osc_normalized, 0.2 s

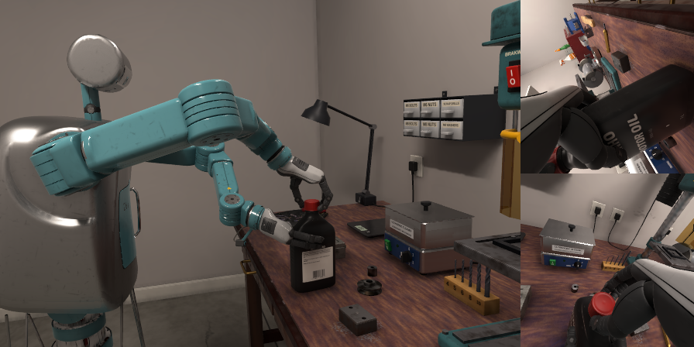R 606 -110 223, 18 29 -94, 84 -54 -1, 32, tips 15 22 124, 22 70 125, 4 70 125. L 603 -108 129, 93 12 -35, -13 99 -1, 49, tips 14 -14 124, 21 -78 125, 3 -78 125. Camera 296 -1017 462, 19 97 -16, 98 -21 -6

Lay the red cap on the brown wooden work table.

[-0.002, 0.003, -0.001, -0.007, -0.005, 0.549, 0.64, 0.000, 0.000, 0.000, 0.000, 0.000, 0.000, 0.000, 0.000, 0.000, -0.001, 0.002, 0.001, 0.000, 0.000, 0.000, 0.29, 0.000, 0.000, 0.000, 0.000, 0.000, 0.000, 0.000, 0.000, 0.000]
